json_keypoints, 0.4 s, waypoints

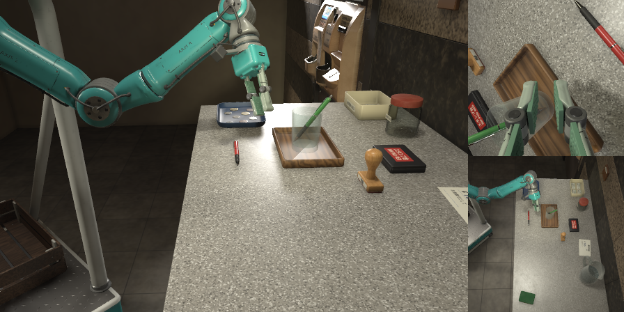R 905 454 105, 53 -23 -82, -85 -8 -53, 16. Camera 1429 -182 360, -63 65 -41, 72 69 -2
{"arm": {"points": [841.1, 481.4, 202.6, 919.7, 455.1, 114.0, 889.5, 452.3, 95.3]}}

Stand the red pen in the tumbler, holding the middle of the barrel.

{"arm": {"points": [813.7, 474.0, 160.3, 890.9, 431.7, 76.7, 862.5, 411.8, 68.2]}}
